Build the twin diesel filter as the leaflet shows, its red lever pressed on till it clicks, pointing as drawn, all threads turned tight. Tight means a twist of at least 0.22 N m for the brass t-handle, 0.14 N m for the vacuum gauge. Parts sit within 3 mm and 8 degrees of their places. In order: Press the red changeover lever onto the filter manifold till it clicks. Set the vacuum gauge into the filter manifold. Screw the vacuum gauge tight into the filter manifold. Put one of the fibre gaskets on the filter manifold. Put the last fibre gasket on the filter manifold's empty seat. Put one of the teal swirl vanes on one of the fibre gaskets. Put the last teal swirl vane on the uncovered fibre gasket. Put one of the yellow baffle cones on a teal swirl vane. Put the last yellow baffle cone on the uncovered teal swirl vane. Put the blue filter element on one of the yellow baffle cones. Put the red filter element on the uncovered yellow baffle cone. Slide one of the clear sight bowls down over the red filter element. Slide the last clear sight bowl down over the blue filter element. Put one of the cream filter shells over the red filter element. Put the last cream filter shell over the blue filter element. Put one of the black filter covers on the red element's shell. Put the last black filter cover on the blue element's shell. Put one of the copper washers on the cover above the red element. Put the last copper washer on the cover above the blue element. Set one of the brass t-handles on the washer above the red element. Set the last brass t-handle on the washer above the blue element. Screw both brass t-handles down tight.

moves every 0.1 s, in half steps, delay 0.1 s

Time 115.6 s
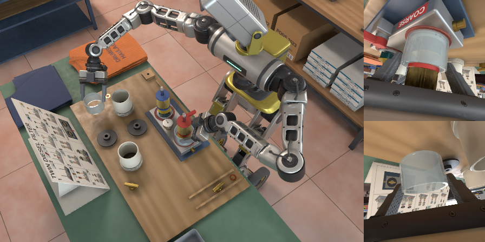C555 R399781471495570428600500493082e454739559 L496792431430569520472500404083e581741367

R568404493500488500500
R594412491500482500500
R606420490498480500500
R606422490498478498500
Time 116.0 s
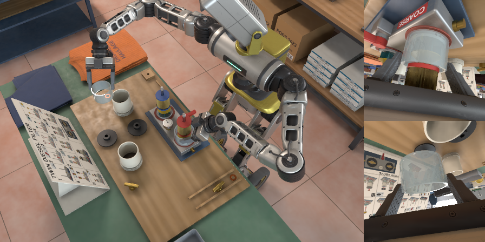C555 R416764469502570428600501503082e458735566 L496792431430569520472500404083e581741367

R606422490500478498500
R606420490500478498500
R604418490500478498500
R602422490500478498500
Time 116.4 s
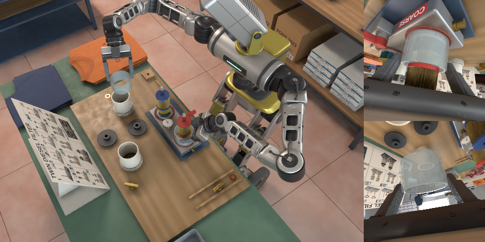C555 R441745467514570430598500520082e460733568 L496792431430569520472500404083e581741367

R602442490500480500500
R602470490500480500500
R599506488500480498500
R593536489498482498500
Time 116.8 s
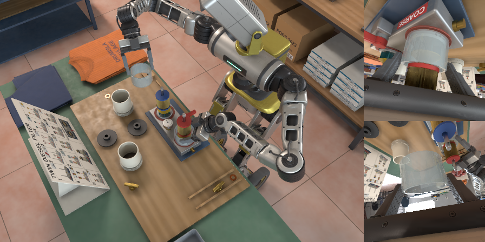C555 R461740466523570432595500532082e460732568 L496792431430569520472500404083e581741367

R578564493498484498500
R558580496500488498500
R534568497500492498500
R514546498500496500500
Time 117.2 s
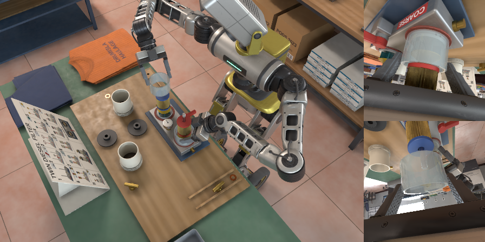C555 R474755465529569434591500541082e462734571 L496792431430569520472500404083e581741367

R504522499
hold
hold
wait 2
L500502500500500498512
